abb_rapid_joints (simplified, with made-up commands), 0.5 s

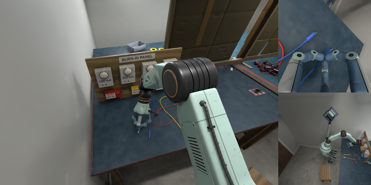R joints -1 36 88 17 73 -98, 421 82 790, -45 28 -85, 7 96 28, 5, tips 0 -9 132, 9 5 130, -9 6 132. Torso joints 152. Base. Head -16 43. Camera 62 188 1408, 70 -20 -68, -28 -96 0
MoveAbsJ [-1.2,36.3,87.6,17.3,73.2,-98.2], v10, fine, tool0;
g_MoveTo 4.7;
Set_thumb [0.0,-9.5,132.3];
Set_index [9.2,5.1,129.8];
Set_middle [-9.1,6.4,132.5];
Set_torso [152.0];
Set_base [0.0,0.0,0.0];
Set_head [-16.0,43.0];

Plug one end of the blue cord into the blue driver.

MoveAbsJ [13.6,31.5,92.6,33.1,65.6,-73.8], v200, fine, tool0;
g_MoveTo 0.0;
Set_thumb [0.0,-2.0,128.1];
Set_index [3.6,2.0,126.5];
Set_middle [0.8,-0.3,125.4];
Set_base [0.1,0.0,0.0];
